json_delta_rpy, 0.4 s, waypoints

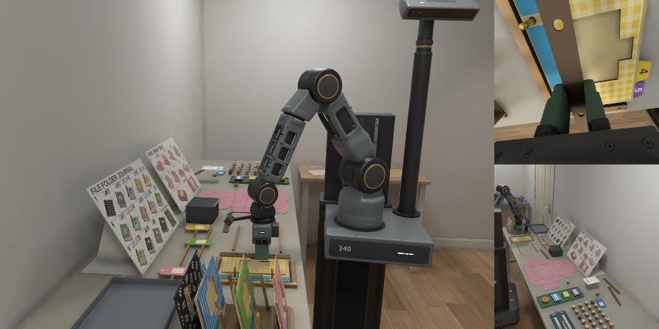R 234 -288 72, -1 1 -100, -99 -11 1, 21. Base. Camera 1277 -139 581, -96 -18 -22, -19 98 1

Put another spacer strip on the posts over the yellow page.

{"arm": {"position": {"x": 12.3, "y": 0.5, "z": -0.3}, "rotation": {"roll": 0.1, "pitch": -0.3, "yaw": -0.1}, "grip": 0.13}}
